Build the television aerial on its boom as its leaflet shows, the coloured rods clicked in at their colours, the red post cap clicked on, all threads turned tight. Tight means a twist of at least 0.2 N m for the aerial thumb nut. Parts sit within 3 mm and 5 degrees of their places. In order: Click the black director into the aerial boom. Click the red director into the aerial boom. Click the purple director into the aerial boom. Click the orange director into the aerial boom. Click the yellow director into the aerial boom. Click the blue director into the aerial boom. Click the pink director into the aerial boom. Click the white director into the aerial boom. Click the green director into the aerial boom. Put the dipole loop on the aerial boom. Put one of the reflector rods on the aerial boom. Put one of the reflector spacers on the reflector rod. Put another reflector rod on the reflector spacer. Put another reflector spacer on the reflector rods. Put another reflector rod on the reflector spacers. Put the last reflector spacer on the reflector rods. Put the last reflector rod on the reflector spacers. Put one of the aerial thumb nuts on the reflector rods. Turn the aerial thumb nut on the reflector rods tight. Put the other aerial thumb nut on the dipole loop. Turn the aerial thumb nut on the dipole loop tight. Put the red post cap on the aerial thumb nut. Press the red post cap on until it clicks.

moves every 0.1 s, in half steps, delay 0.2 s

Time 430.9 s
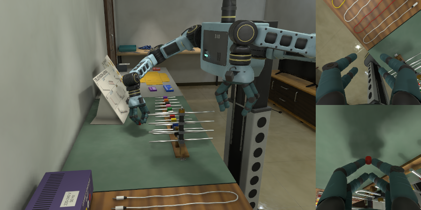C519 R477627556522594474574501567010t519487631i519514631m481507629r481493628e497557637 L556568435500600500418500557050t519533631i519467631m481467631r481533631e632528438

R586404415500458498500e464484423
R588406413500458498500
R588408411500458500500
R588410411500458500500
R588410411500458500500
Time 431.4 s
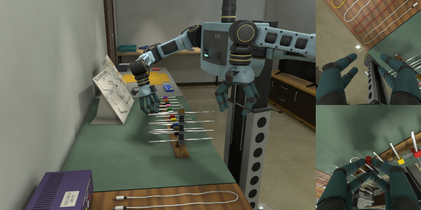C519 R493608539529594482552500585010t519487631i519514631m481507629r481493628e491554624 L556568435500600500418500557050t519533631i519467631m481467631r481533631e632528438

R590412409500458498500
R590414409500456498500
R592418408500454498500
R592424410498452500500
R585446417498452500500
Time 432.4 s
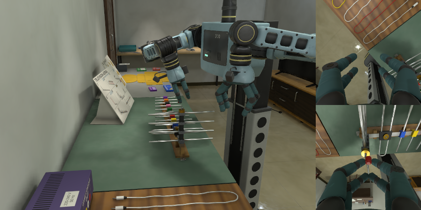C519 R525581505534594502495499600010t519487631i519514631m481507629r481493628e491544577 L557568435500600500418500557050t519533631i519467631m481467631r481533631e632528438

hold
hold
Ri499492497
Ri499492497
Ri499492497
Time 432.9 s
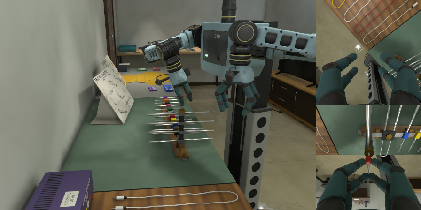C519 R526584503534594503492500600010t519487631i519514631m481507629r481493628e492545576 L556568435500600500418500557050t519533631i519467631m481467631r481533631e632528438

Ri499492497
Ri499492497
Ri499492497
Ri499492497
Ri498492497
Ri498492497
R502502504502500498500i498492497
R501506506i498492497
R501508506i498492497
R502510504i498492497
R502510504i498492497
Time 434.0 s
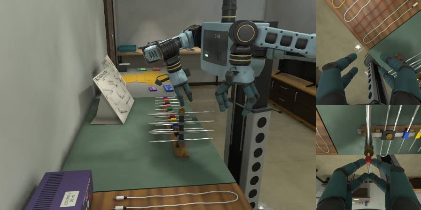C519 R526584503535594503492500600010t519487631i519514631m481507629r481493628e492545576 L557568435500600500418500557050t519533631i519467631m481467631r481533631e632528438

R502512502i498492497
R502512502i498492497
R502512502i498492497
Ri498492497
Ri498491497
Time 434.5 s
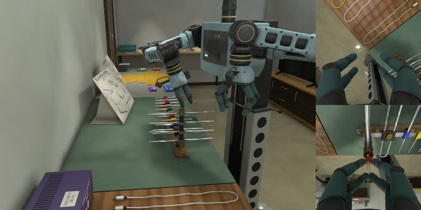C519 R526586504535594504492499600010t519487631i519514631m481507629r481493628e492546576 L557568435500600500418500557050t519533631i519467631m481467631r481533631e632528438

Ri498491497
Ri498492497
Ri498492497
Ri498491497
Rt500504499i498494498m500499500r500501500
Rt500501500i499498499
Rt500499500i500501500m500501500r500499500
Rt500497500i500503500m500503500r500497500
Rt500495500i500505500m500505500r500495500
Rt500483500i500517500m500519502r500481502
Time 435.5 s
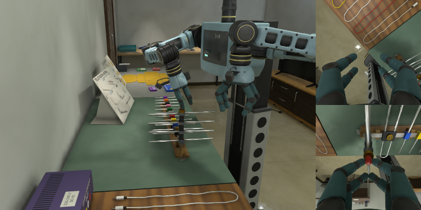C519 R526587504535594504492499600013t519486631i519515631m481508629r481493629e492546576 L557568435500600500418500557050t519533631i519467631m481467631r481533631e632528438

Rt500485500i500515500m500520502r500480502
Rr500483502
Ri500504500
Rm500504500r500495500
R500500504
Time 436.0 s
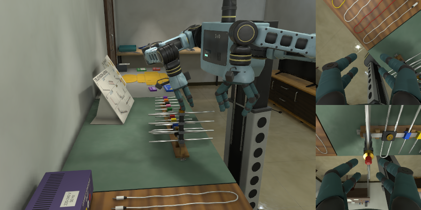C519 R526587504535594504492499600045t519469631i519531631m481528631r481473631e492546576 L557568435500600500418500557050t519533631i519467631m481467631r481533631e632528438

R498504504499500506500m500502500
R496510504499500514500
R492520501496500528500
R490532501495500540500
R488546501494500548500
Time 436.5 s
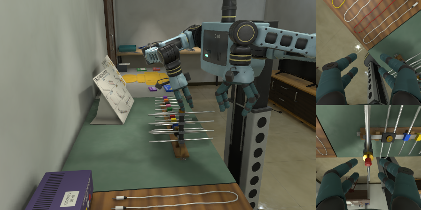C519 R526588504531595503492499600046t519469631i519531631m481531631r481469631e492546576 L556568435500600500418500557050t519533631i519467631m481467631r481533631e632528438

R488558503494500548500
R492566503495500538500
R494570503
R498564504
R500554502500500504500
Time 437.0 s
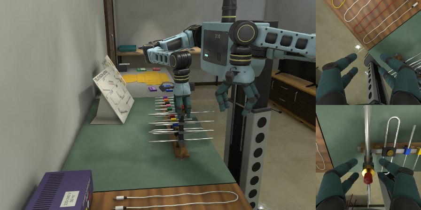C519 R523599504503600500492500600046t519469631i519531631m481531631r481469631e492544575 L557568435500600500418500557050t519533631i519467631m481467631r481533631e632528438

R502542502
R502532502
R502526502
R500522504
R502522504
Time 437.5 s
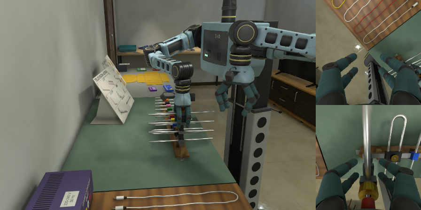C519 R522609504501600501492500600046t519469631i519531631m481531631r481469631e494548574 L557568435500600500418500557050t519533631i519467631m481467631r481533631e632528438

R500526504
hold
hold
hold
R500514504t500494500i500506500m500506500r500494500
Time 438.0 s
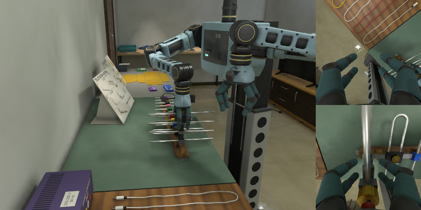C519 R522610504500600500492500600046t519469631i519531631m481531631r481469631e494548574 L557568435500600500418500557050t519533631i519467631m481467631r481533631e631528438

R500504504t500483500i500517500m500517500r500483500
R500492504
R500478502
R500462502
R502448502
R502442504
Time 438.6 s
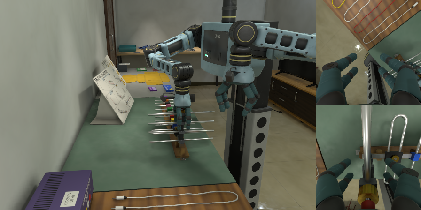C519 R522609504500600500492500600077t519453631i519546632m481546631r481454631e494548574 L556568435500600500418500557050t519533631i519467631m481467631r481533631e631528438

R502440504
R500440504
R500440502
R500442502
R502440502
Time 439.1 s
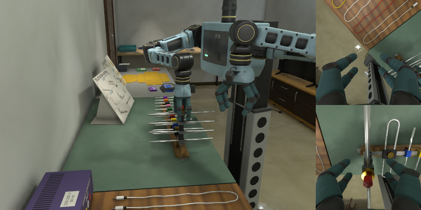C519 R522598504500600500492500600079t519452631i519548631m481548631r481453631e492543574 L557568435500600500418500557050t519533631i519467631m481467631r481533631e632528438

R501434506
R499426514
R488424541
R478422570e469454554
R472428598e461458585
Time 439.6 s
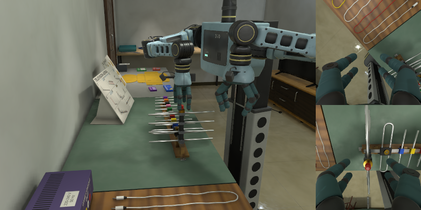C519 R522586504500600500492500600079t519452631i519548631m481548631r481453631e491538574 L557568435500600500418500557050t519533631i519467631m481467631r481533631e632528438

R466436612e461448599
R468454612e471450602
R474470598e478464592
R482490571e486482571
R490504545
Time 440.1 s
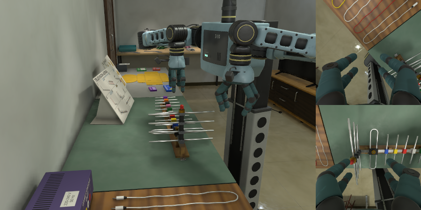C519 R517572521500600499492501600079t519452631i519548631m481548631r481452631e485529590 L556568435500600500418500557050t519533631i519467631m481467631r481533631e632528438

R494510524
R499508512
hold
hold
hold
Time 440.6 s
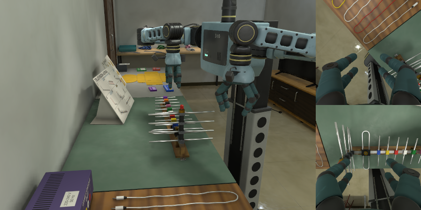C519 R514572530501600500492500600079t519452631i519548631m481548631r481452631e483527599 L557568435500600500418500557050t519533631i519467631m481467631r481533631e632528438

hold
hold
hold
hold
hold
